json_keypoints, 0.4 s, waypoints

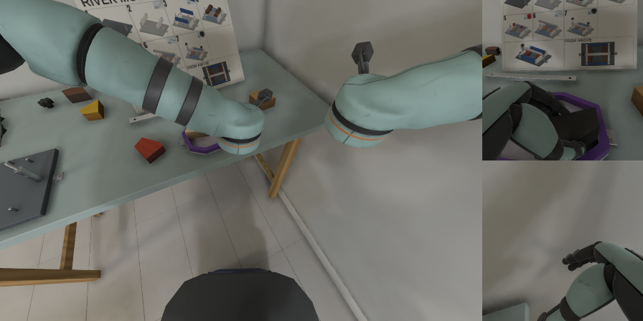R 505 -284 143, 81 -14 -57, -17 -99 0, 81, tips 13 -10 103, 18 89 104, 3 90 105. L 567 8 46, 54 -35 -77, -56 -83 -1, 35, tips 12 -14 104, 17 -61 105, 3 -62 105. Base. Camera 208 -3 366, 57 -2 -82, -2 -100 0
{"right": {"points": [408.4, -266.6, 211.5, 513.8, -234.1, 142.6, 496.5, -333.1, 142.7], "thumb": [12.6, -10.4, 103.3], "index": [17.8, 89.0, 104.3], "middle": [3.4, 89.7, 105.3]}, "left": {"points": [502.3, 50.6, 138.1, 551.9, -14.2, 46.0, 582.2, 31.1, 46.6], "thumb": [12.4, -14.3, 104.4], "index": [17.1, -60.6, 105.2], "middle": [2.8, -62.2, 105.1]}, "base": [0.0, 0.0, 0.000]}

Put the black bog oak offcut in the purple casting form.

{"right": {"points": [408.3, -266.8, 211.4, 513.8, -234.3, 142.5, 496.5, -333.4, 142.7], "thumb": [12.6, -10.3, 103.3], "middle": [3.4, 89.6, 105.3]}, "left": {"points": [501.1, 48.4, 124.9, 554.8, -10.3, 32.9, 576.9, 22.7, 33.3], "thumb": [13.0, -32.3, 100.4], "index": [16.9, -50.8, 103.2], "middle": [3.2, -54.3, 102.7]}, "base": [0.0, 0.1, 0.000]}
